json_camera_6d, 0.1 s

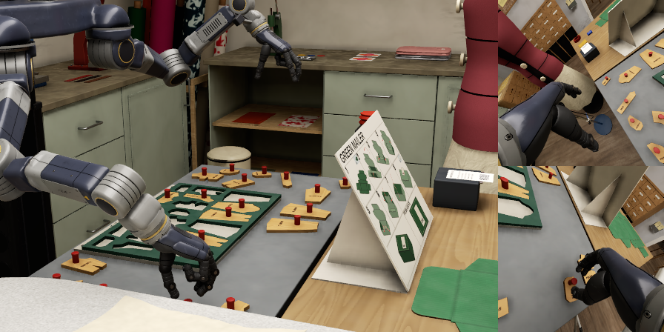R -111 221 1214, 1 96 29, 92 -12 38, 30, tips 15 24 124, 23 70 125, 6 69 125, -10 41 66, -21 39 59. L 82 -265 2003, 1 96 29, -93 -10 34, 96, tips 15 12 123, 23 -106 124, 6 -106 125, -10 -40 66, -21 -39 60. Base. Camera 612, -1 -96 -29
{"right": {"position": [-0.111, 0.221, 1.214], "rotation": [-0.394, -0.265, 0.880, 0.919, -0.122, 0.375], "gripper": 0.030, "thumb": [0.015, 0.024, 0.124], "index": [0.023, 0.070, 0.125], "middle": [0.006, 0.069, 0.125], "ring": [-0.010, 0.041, 0.066], "little": [-0.021, 0.039, 0.059]}, "left": {"position": [0.082, -0.265, 2.003], "rotation": [-0.358, 0.271, -0.894, -0.934, -0.097, 0.344], "gripper": 0.096, "thumb": [0.015, 0.012, 0.123], "index": [0.023, -0.106, 0.124], "middle": [0.006, -0.106, 0.125], "ring": [-0.010, -0.040, 0.066], "little": [-0.021, -0.039, 0.060]}, "base": [0.000, 0.000, 0.000]}

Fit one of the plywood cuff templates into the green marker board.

{"right": {"position": [-0.111, 0.221, 1.214], "rotation": [-0.391, -0.261, 0.883, 0.920, -0.117, 0.373], "gripper": 0.031, "thumb": [0.015, 0.024, 0.124], "index": [0.023, 0.069, 0.125], "middle": [0.006, 0.069, 0.125], "ring": [-0.010, 0.041, 0.066], "little": [-0.021, 0.039, 0.060]}, "left": {"position": [0.082, -0.265, 2.003], "rotation": [-0.358, 0.270, -0.894, -0.934, -0.097, 0.344], "gripper": 0.096, "thumb": [0.015, 0.012, 0.123], "index": [0.023, -0.106, 0.124], "middle": [0.006, -0.106, 0.125], "ring": [-0.010, -0.040, 0.066], "little": [-0.021, -0.040, 0.061]}, "base": [0.000, 0.000, 0.000]}
